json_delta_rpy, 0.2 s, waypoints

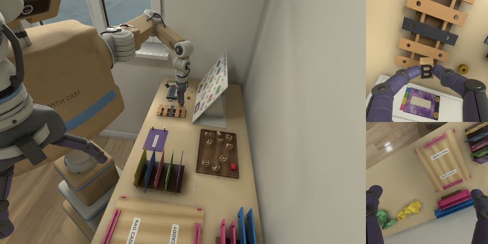R 388 -131 457, 0 0 -100, 0 100 0, 126, tips 0 -74 146, 0 74 147. L 91 561 74, 0 -1 -100, -79 62 -1, 14, tips 0 15 146, 0 -16 146. Base. Camera 620 -137 737, -43 59 -68, 79 61 4

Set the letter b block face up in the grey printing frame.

{"right": {"position": {"x": 0.1, "y": 0.1, "z": 0.0}, "rotation": {"roll": 0.0, "pitch": -0.1, "yaw": 0.0}}, "left": {"position": {"x": -47.5, "y": 38.6, "z": -0.1}, "rotation": {"roll": 0.3, "pitch": -0.2, "yaw": -10.5}, "grip": 0.00, "thumb": {"thumb_x": 0.0, "thumb_y": -12.1, "thumb_z": -4.7}, "index": {"index_x": 0.0, "index_y": 18.3, "index_z": -7.6}}}
